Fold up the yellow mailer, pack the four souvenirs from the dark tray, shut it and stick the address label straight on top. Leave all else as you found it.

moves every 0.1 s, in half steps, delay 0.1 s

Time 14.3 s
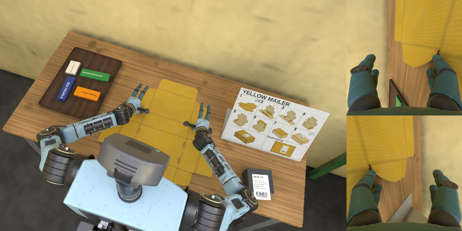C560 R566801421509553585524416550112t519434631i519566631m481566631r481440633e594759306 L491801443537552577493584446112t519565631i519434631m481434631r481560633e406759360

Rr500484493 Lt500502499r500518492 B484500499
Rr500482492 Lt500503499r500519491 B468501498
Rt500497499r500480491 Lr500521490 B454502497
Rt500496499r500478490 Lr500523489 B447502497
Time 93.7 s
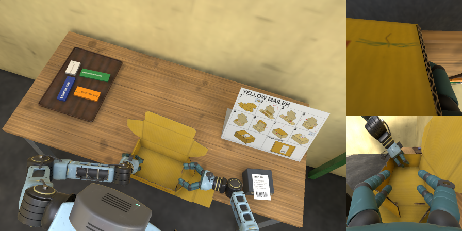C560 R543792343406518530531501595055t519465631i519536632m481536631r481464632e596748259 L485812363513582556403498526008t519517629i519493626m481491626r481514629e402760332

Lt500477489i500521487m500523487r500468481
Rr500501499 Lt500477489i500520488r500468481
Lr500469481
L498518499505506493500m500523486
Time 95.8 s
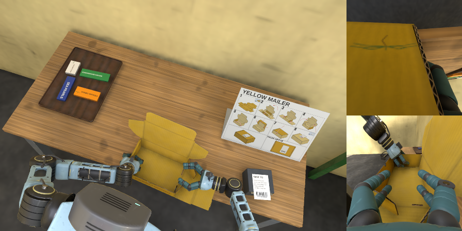C560 R543792343406518530530501595055t519465631i519536632m481536631r481464632e596748259 L485812363510581558405490529003t518512628i519494625m481493626r481512629e404761333

L499516502495498507500t500482491i500519490m500519489r500472483
L501514503492498510500t500482492i500518491m500518490r500473484
Rr500502499 L501514503488498510500t500483492i500517492r500473485
L501514503485498511500i500516492m500517491r500474485
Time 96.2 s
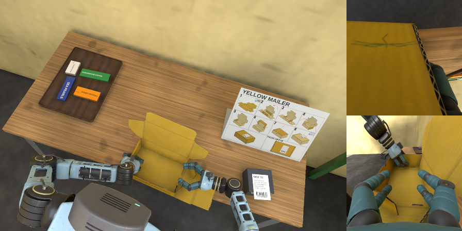C560 R543792343406518530530501595055t519465631i519536632m481537632r481464632e596748259 L485812363508582556405489529003t518513629i519494625m481493626r481512629e405761333

Rm500499499 L500514504483500511500t500484492m500516492r500474486
L500514504481500510500
Rr500500499 L500514504481500510500
Rr500499500 L500514504479500509500
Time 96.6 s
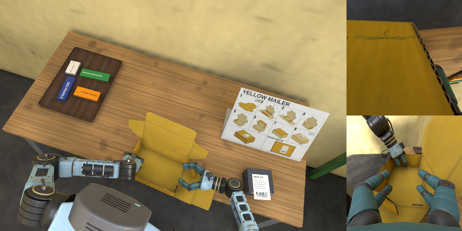C560 R543792343406518530530501595055t519465631i519536632m481536631r481465631e596748259 L485812363504587549405487530003t518513629i519494625m481494625r481512629e407761334

L500514504480500507500
L500514506480500507500i500516492m500514494r500475487
Rm500501500 L500514506479500509500
L500514504479500509500
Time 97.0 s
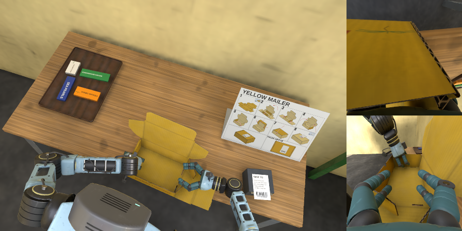C560 R543792343406518530530501595055t519465631i519536632m481535631r481464631e596748259 L485812364501591542406487531003t518513629i519493626m481494625r481512629e409760336

L502516505479500509500
L500516506479500509500
Rr500501501 L500516504480500507500m500514493
Rm500501501 L500514504483500506500
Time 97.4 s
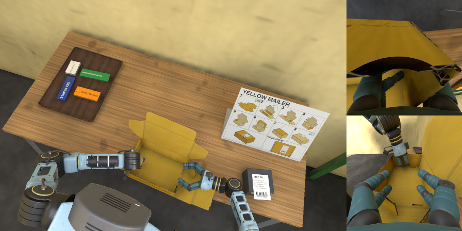C560 R543792343406518530530501595055t519465631i519536632m481536631r481464631e596748259 L485813364497594533406485532003t518513629i519493626m481494625r481512629e411760337

hold
Lm500514494
hold
hold
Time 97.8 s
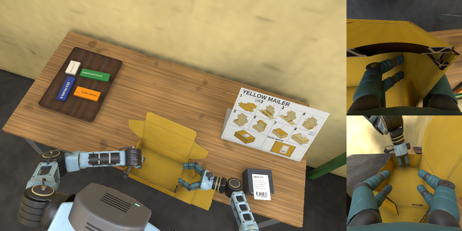C560 R543792343406518530530501595055t519465631i519536632m481537632r481464632e596748259 L485813364495596529407486533003t518513629i519493626m481494624r481512629e412760338

R499496502t500505500i500495500m500495500r500505500 L499512502503500499500t500486494i500513493m500511496r500478489
R499488502 L499510502508500497500t500488495i500511495m500509497r500480491
R499484502t500505500r500505499e499502491 L497510501513500494500t500489496i500509496m500508498r500482492
R499480502t500505500i500495499m500494499r500506499e498502489 L498508499513500494500t500490496i500508497m500507498r500483492
R498480499t500505500i500494499m500495499r500506499 L498508499516500493500i500506498r500484493
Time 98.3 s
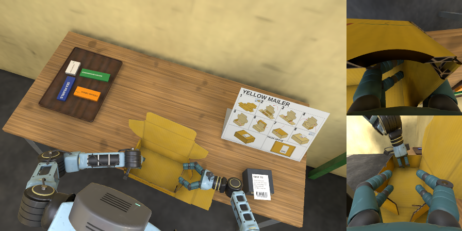C560 R543791343406518530530501595047t519469631i519532632m481533632r481468632e597748258 L485813364497594533406486532003t518513629i519494626m481493625r481513629e411760337

R498480499t500505500m500494500r500505500 L498506499516500493500t500491496
R498480499t500505500i500495500m500495500r500505500 L496506499517500494500i500504499r500484493
R498480499t500505500i500496500m500495500r500504500 L496506499517500494500m500507497
R498480499t500505500i500496500m500495500r500505500 L496504499520500493500t500491497i500504500r500485493
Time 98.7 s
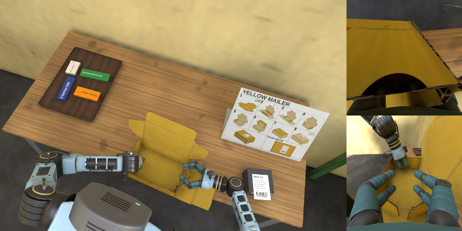C560 R543788343406518530530501595035t519475631i519526631m481527631r481474631e597747257 L485813364500592540406487531003t518513629i519494625m481492626r481513630e409760336

R498480499t500505500i500496500m500495500r500505500 L497504497520500493500t500492497i500503501m500508496
R498480499t500505500i500496500m500495500 L497504497520500493500
R495482502503498499500t500505500i500496500m500495500r500504500 L497504497518500492500r500486493
R479484511516490487500t500505500i500496500m500495500r500504500 L498504499515502495500
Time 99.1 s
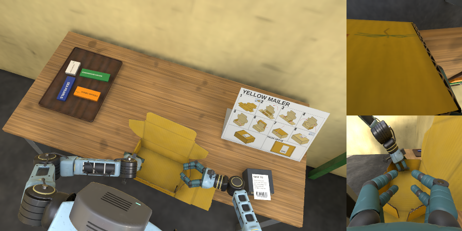C560 R543784343406518530530501595025t519481631i519522631m481522631r481479631e598746256 L485812364503587549405487529004t518513629i519493625m481492627r481512630e407761334

R455486521530480473500t500505500i500496500m500495500r500504500 L498506499
R434488533545470460500t500505500i500496500m500495500r500504500
R421488538555464452500t500505500i500496500m500495500r500504500
R415486542559460448500t500505500i500496500m500495500r500504500 L497506501503500499500i500502501m500509495
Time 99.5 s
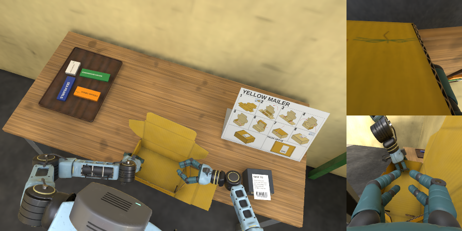C560 R537782346406525524521485597015t519487631i519517631m481516631r481484631e597746260 L485812363505585553405487529004t518513629i519493625m481492627r481512630e406761334

R413486542561460446500t500505500i500496500m500495500r500504500
R410486545561460446500t500505500i500501500m500495500r500504500
R409490547559460446500t500505500m500495500r500504500e478496586
R407496552557462447500m500495500r500504500e471496592 Li500501502m500510494
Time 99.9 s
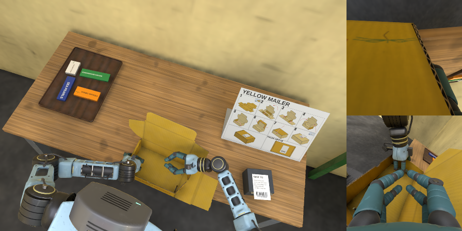C560 R524781352412545515490451587005t519493631i519514631m481511631r481488631e594748271 L485812364505585553405488529004t518513629i519493625m481492627r481512630e406761334

R408502557555464451500m500495500r500499500e461496596
R406506560555466452500t500503499i500494499m500495498r500504499e453496595
R405508562552466454500t500507496i500487496m500490495r500511495
R404510562552466454500t500511494i500480492m500484491r500518491
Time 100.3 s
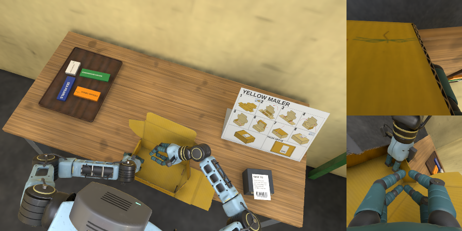C560 R509782361424563515458434562003t519496631i519515631m481505631r481490631e588748287 L485812364505585553405488529004t518513629i519493625m481492626r481512630e406761334

R407512559549468455500t500511494i500482492m500484491r500518491
R417520549539476466500t500504498i500492497m500492496r500509496
R431528540526486478500t500499500i500499499m500499499r500502499 Lt500493498i500500503m500511494
R444536528512494490500i500500499r500501499
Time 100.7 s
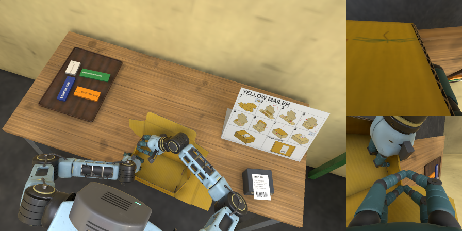C560 R494784371437575521432434533000t519499629i519510630m481504630r481493630e577747301 L485812364505585553405488529004t518513629i519493625m481492626r481512630e406761334

R457538522m500499499
R472530513i500499500
Rt500503499i500495499m500495498r500505498
Rt500508496i500488495m500488494r500512494
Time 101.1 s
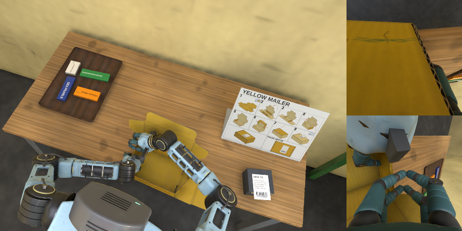C560 R486790375440577523428436527000t519497630i519511630m481505630r481492630e570748306 L485812363505585553405488529004t518513629i519493625m481492626r481512630e406761334

Rt500511495i500483493m500484491r500517492
Rt500504498i500493497m500493496r500508497
Rt500499501i500499500m500500499r500501500
Ri500500499
Rr500500499
R498500499t500501499i500499499r500501499
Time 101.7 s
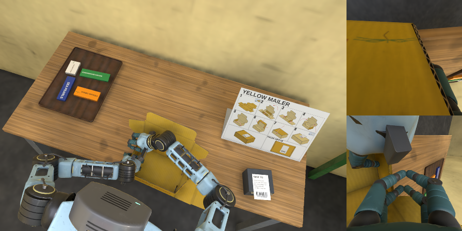C560 R485791376440577523429436528000t519497630i519511630m481506629r481492630e569748306 L485812363505585553405488529004t518513629i519493625m481492626r481512630e406761334

Rt500503498i500496498m500495498r500504498
Rt500507496i500488496m500489495r500511495
R500500500t500507496i500488495m500488494r500512494
Rt500501500i500499500m500499500r500501500
Rt500499500
hold
R498502499i500499500
R498506499t500503499i500496499m500496498r500504498
R500510500t500508496i500489495m500489494r500511494
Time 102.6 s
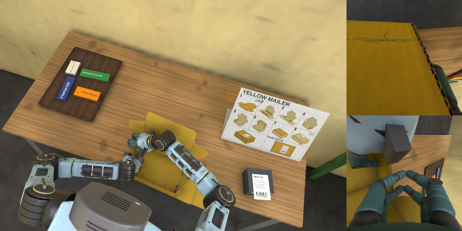C560 R485791376440577523429436528000t519497630i519511630m481506630r481492630e569748306 L485812363505585553405488529004t518513629i519493625m481492626r481512630e406761334

R501512498t500511494i500484492m500484491r500516491
R501512498t500504498i500494497m500494497r500507497
R501512498t500499501i500501500m500501500r500499500
R500514500
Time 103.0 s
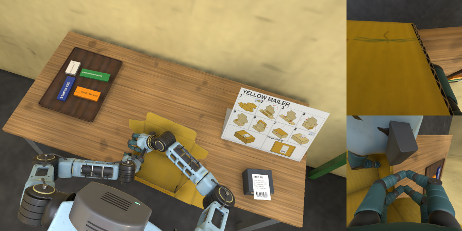C560 R485792376440577523429436528000t519499629i519510629m481504629r481493629e569749305 L485812363505585553405488529004t518513629i519493625m481492626r481512630e406761334

R498514499
R498516499
R498518499t500505497i500492497m500492496r500504498
R498520499t500509495i500485493m500484492r500510495
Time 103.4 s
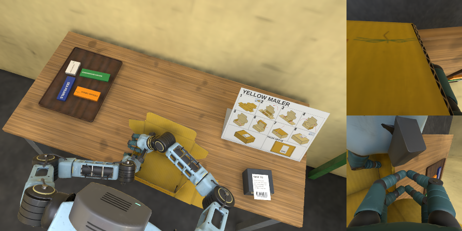C560 R485794376440576524429436528000t519498630i519512630m481508630r481495627e568749305 L485812363505585553405488529004t518513630i519493626m481492626r481512630e406761334

Rt500509495i500484492m500482491r500511495
Ri500484493 Li500499503r500485492
Rm500481491
Rr500509497
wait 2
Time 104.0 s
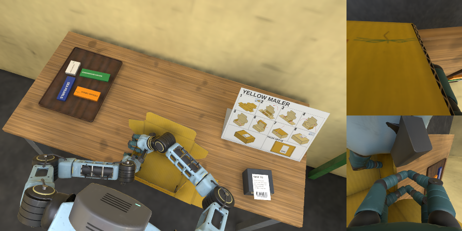C560 R486794376440577524428436528000t519501628i519512630m481508631r481499626e568750305 L485812363505585553405488529004t518513630i519493626m481492626r481513630e406761334

R496516499t500507497i500483492m500480490r500510496
R496520499
R496522499
R496524499
R496526499
R496528499
